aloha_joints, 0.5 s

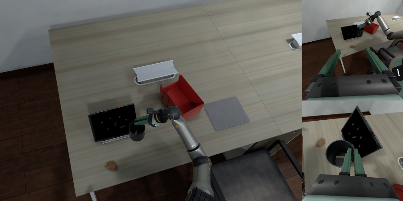R joints 5 48 36 99 -110 86 -35, 463 -502 165, 71 22 -67, 36 -93 7, 8. L joints 50 40 -15 131 -87 76 8, 373 63 348, 29 -87 -40, -92 -36 12, 80. Torso joints 265. Camera 176 49 1372, 20 -49 -85, -89 -46 6
[0.874, 0.704, -0.262, 2.293, -1.514, 1.334, 0.144, 1.00, 0.096, 0.842, 0.622, 1.722, -1.915, 1.503, -0.605, 0.10, 0.265]

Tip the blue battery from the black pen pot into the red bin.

[0.875, 0.703, -0.262, 2.292, -1.514, 1.335, 0.145, 1.00, 0.027, 1.010, 0.852, 1.707, -1.912, 1.566, -0.869, 0.00, 0.265]
